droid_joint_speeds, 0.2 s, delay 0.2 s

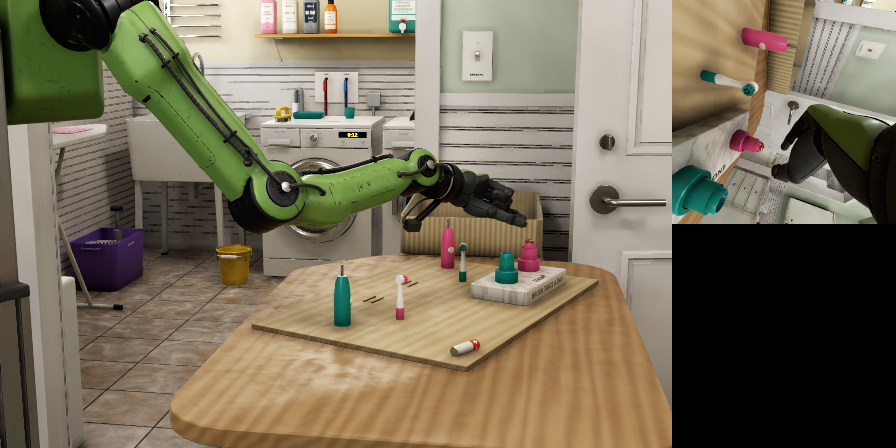R joints 24 25 72 -28 -50, 682 -449 986, 49 -77 -41, 85 53 2, 15, tips 15 26 125, 15 67 126, 7 43 74, -10 40 66. Torso joints 796. Base. Camera -711 -1299 1292, 72 66 -19, 67 -74 -1

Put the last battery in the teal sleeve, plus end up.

[-0.12, 0.21, 0.30, -0.60, 0.74, 0.84, 0.000, 0.000, 0.000, 0.000, 0.000, 0.000, 0.000, 0.000, 0.000, 0.000, 0.000, 0.000, 0.000, 0.000, 0.000, 0.00]
